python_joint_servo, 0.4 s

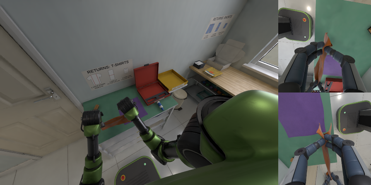R joints -22 3 129 -17 -95 -161, 466 -96 958, 0 0 -100, -100 7 0, 0, tips 0 -7 143, 12 7 145, -12 8 145. L joints -23 4 128 -17 -95 -160, 467 93 959, 0 0 -100, 100 7 0, 0, tips 0 8 144, 12 -9 146, -12 -8 146. Torso joints 612. Base. Camera 103 -32 1615, 60 -29 -75, -43 -90 0
right.servo_j([-0.390, 0.056, 2.245, -0.289, -1.651, -2.805])
right.gripper.move(0.000)
right.move_thumb(0.000, -0.007, 0.143)
right.move_index(0.012, 0.007, 0.145)
right.move_middle(-0.012, 0.008, 0.145)
left.servo_j([-0.403, 0.069, 2.233, -0.300, -1.660, -2.797])
left.gripper.move(0.000)
left.move_thumb(0.000, 0.008, 0.144)
left.move_index(0.012, -0.009, 0.146)
left.move_middle(-0.012, -0.008, 0.146)
torso.move(0.612)
base.move(0.000, 0.000, 0.000)

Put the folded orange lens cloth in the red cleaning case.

right.servo_j([-0.387, 0.056, 2.244, -0.288, -1.650, -2.806])
right.move_thumb(0.000, -0.002, 0.141)
right.move_index(0.012, 0.002, 0.143)
right.move_middle(-0.012, 0.003, 0.143)
left.servo_j([-0.403, 0.070, 2.232, -0.300, -1.660, -2.797])
left.move_thumb(0.000, 0.001, 0.141)
left.move_index(0.012, -0.003, 0.143)
left.move_middle(-0.012, -0.002, 0.143)
base.move(0.006, -0.111, 0.006)
